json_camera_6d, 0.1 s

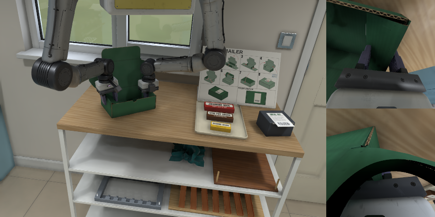R -80 -54 1411, -6 87 48, 86 -20 46, 9. L -258 -43 1297, 5 84 54, -86 31 -40, 46. Base. Camera 659, 6 -88 -48
{"right": {"position": [-0.080, -0.054, 1.411], "rotation": [-0.500, -0.443, 0.744, 0.864, -0.199, 0.462], "gripper": 0.009}, "left": {"position": [-0.258, -0.043, 1.297], "rotation": [0.503, 0.442, -0.743, -0.863, 0.306, -0.402], "gripper": 0.046}, "base": [0.000, 0.000, 0.000]}

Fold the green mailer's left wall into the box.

{"right": {"position": [-0.077, -0.045, 1.415], "rotation": [-0.501, -0.442, 0.744, 0.863, -0.197, 0.465], "gripper": 0.001}, "left": {"position": [-0.257, -0.023, 1.308], "rotation": [0.504, 0.443, -0.742, -0.863, 0.221, -0.454], "gripper": 0.042}, "base": [0.000, 0.000, 0.000]}
